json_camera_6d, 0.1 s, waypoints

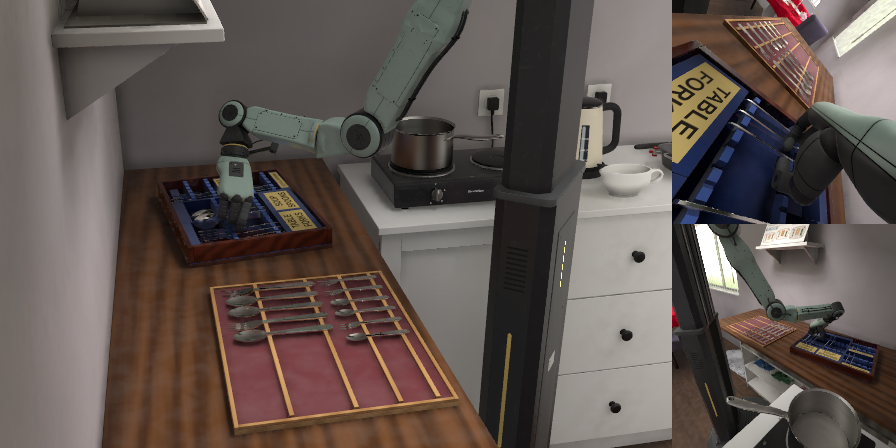R -235 10 1954, -18 90 39, 17 42 -89, 5, tips 22 39 129, 24 73 131, 8 54 76, -13 51 67. Base. Camera 813, 0 -92 -39
{"arm": {"position": [-0.235, 0.010, 1.954], "rotation": [0.970, 0.093, 0.226, 0.169, 0.416, -0.894], "gripper": 0.005, "thumb": [0.022, 0.039, 0.129], "index": [0.024, 0.073, 0.131], "middle": [0.008, 0.054, 0.076], "ring": [-0.013, 0.051, 0.067]}, "base": [0.000, 0.000, 0.000]}

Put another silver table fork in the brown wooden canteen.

{"arm": {"position": [-0.236, 0.003, 1.953], "rotation": [0.969, 0.093, 0.227, 0.169, 0.416, -0.894], "gripper": 0.005, "thumb": [0.022, 0.039, 0.129], "index": [0.024, 0.072, 0.131], "middle": [0.008, 0.053, 0.082], "ring": [-0.013, 0.049, 0.072]}, "base": [0.000, 0.000, 0.001]}
